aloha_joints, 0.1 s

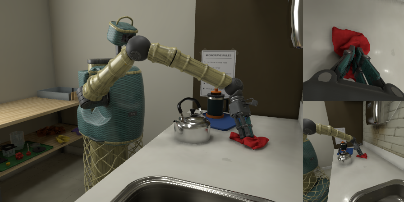R joints 126 -5 50 78 -79 -65 -105, 882 158 35, 52 -25 -82, -8 -97 24, 7. Torso joints 475. Camera 1461 -789 407, -79 58 -21, 60 80 0
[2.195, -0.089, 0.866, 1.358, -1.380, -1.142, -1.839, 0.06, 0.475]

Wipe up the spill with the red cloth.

[2.215, -0.097, 0.869, 1.394, -1.374, -1.139, -1.806, 0.06, 0.475]
